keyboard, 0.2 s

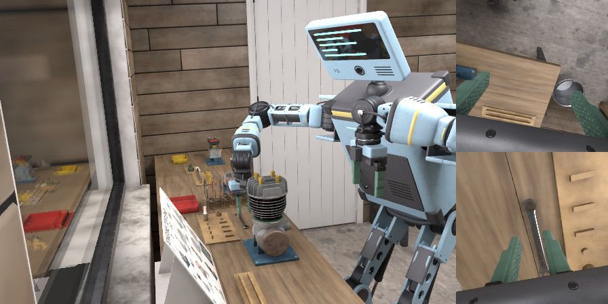R 32 605 1573, 0 100 0, -98 0 -19, 30. L 360 369 1089, 0 100 1, 19 1 -98, 110. Base. Camera 672, -1 23 97, 100 6 0

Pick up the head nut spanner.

R> a2 f25 s1 e1 x2
